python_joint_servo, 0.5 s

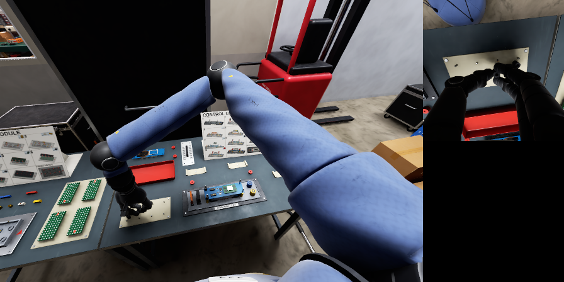R joints 92 -4 -109 110 -68 -7 123, 498 241 69, 2 6 -100, 18 98 7, 0, tips 0 -11 176, 15 10 178, -15 10 177. Torso joints 805. Base. Head -12 43. Camera 139 -17 776, 71 -15 -68, -20 -98 0
arm.servo_j([1.611, -0.073, -1.908, 1.917, -1.184, -0.119, 2.144])
arm.gripper.move(0.000)
arm.move_thumb(0.000, -0.011, 0.176)
arm.move_index(0.015, 0.010, 0.178)
arm.move_middle(-0.015, 0.010, 0.177)
torso.move(0.805)
base.move(0.000, 0.000, 0.000)
head.move(-0.202, 0.749)

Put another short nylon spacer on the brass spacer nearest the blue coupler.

arm.servo_j([1.683, 0.164, -1.931, 2.134, -1.174, -0.121, 2.016])
arm.move_thumb(0.000, -0.008, 0.175)
arm.move_index(0.015, 0.007, 0.177)
arm.move_middle(-0.015, 0.007, 0.176)
torso.move(0.808)
base.move(0.000, 0.000, 0.001)
head.move(-0.204, 0.750)
